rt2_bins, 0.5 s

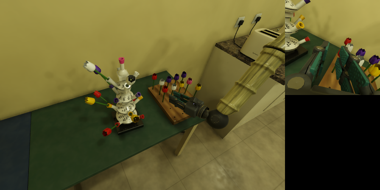R 746 -172 156, 97 14 -19, 15 -99 5, 26. Base. Camera 438 276 706, 55 -41 -72, -58 -82 3

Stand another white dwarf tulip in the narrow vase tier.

0 150 73 72 136 129 78 196 128 128 128
